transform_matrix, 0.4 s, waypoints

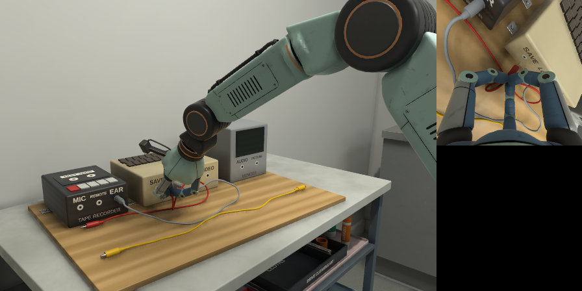R 654 71 939, 61 0 -79, 27 -94 20, 1, tips 0 -11 133, 6 2 130, -7 6 134. Base. Camera -69 505 1256, 76 -61 -24, -63 -78 0
matrix: 0.746 0.266 0.610 0.654 0.332 -0.943 0.004 0.071 0.577 0.199 -0.792 0.939; gripper: 0.001; thumb: 0.000 -0.011 0.133; index: 0.006 0.002 0.130; middle: -0.007 0.006 0.134
base: 0.000 0.000 0.000

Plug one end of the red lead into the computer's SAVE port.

matrix: 0.746 0.266 0.611 0.667 0.333 -0.943 0.004 0.070 0.577 0.200 -0.792 0.937; gripper: 0.000; thumb: 0.000 -0.007 0.130; index: 0.003 0.002 0.129; middle: -0.002 0.001 0.129
